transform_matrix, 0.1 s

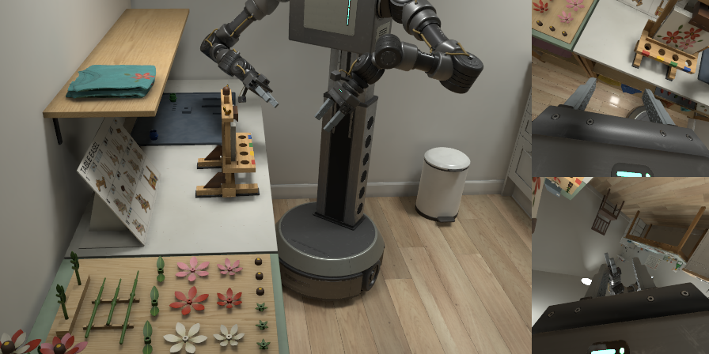R 411 -64 1033, 38 88 -27, -77 15 -62, 42. L 536 220 1075, 46 -43 -78, -67 -74 1, 82. Base. Camera 1839 905 1734, -71 -49 -51, -57 82 1
right matrix: 0.505 -0.774 0.382 0.411 -0.442 0.148 0.885 -0.064 -0.741 -0.616 -0.268 1.033; gripper: 0.042
left matrix: 0.578 -0.674 0.460 0.536 -0.522 -0.738 -0.427 0.220 0.628 0.007 -0.779 1.075; gripper: 0.082
base: 0.000 0.000 0.000

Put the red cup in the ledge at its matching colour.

right matrix: 0.600 -0.685 0.414 0.379 -0.524 0.055 0.850 -0.110 -0.605 -0.727 -0.326 1.008
left matrix: 0.578 -0.674 0.460 0.536 -0.522 -0.739 -0.427 0.220 0.627 0.007 -0.779 1.074
